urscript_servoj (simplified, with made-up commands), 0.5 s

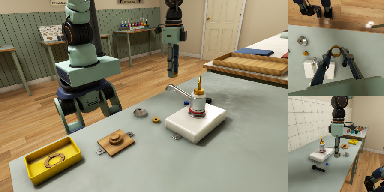R joints -9 24 30 112 -16 48 28, 395 249 138, 1 0 -100, -35 94 0, 42. Torso joints 385. Base. Camera 862 -307 374, -70 57 -44, 65 75 -6
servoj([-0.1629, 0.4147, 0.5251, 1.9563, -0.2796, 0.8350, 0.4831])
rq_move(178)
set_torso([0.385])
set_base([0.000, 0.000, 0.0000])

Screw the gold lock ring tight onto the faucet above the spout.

servoj([0.1168, 0.4127, 0.8060, 1.7936, -0.3374, 1.0748, -0.5713])
rq_move(195)
